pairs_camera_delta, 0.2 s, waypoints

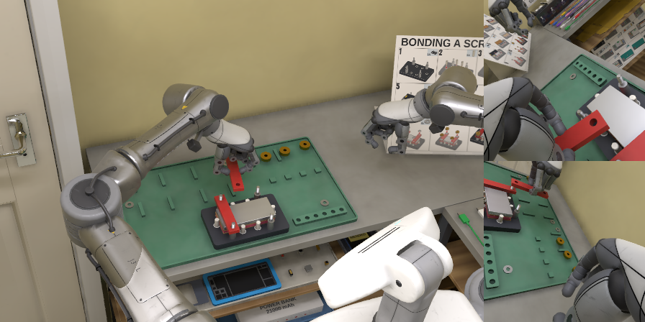R 323 -28 1570, -5 72 69, -90 -34 28, 11, tips 16 31 122, 18 70 124, 7 47 80, -11 43 71. L -19 27 1563, -6 72 69, -98 10 -18, 9, tips 17 -34 122, 18 -69 123, 7 -49 68, -11 -46 60. Base. Camera 2049, 5 -72 -69

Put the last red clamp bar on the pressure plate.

R: position x=-1 y=+0 z=+1 grip=-1 thumb thumb_x=+0 thumb_y=+1 thumb_z=+0 index index_x=-1 index_y=+0 index_z=+0 middle middle_x=+0 middle_y=+0 middle_z=+0 ring ring_x=+0 ring_y=+0 ring_z=+0 | L: position x=+41 y=+25 z=-22 rotation rx=-0.3 ry=-0.2 rz=-0.8 grip=-9 thumb thumb_x=+1 thumb_y=-9 thumb_z=-2 index index_x=+2 index_y=+10 index_z=-4 middle middle_x=+0 middle_y=+1 middle_z=+0 ring ring_x=+0 ring_y=+1 ring_z=+1 | base forward=-1 left=+0 turn_left=+0.0
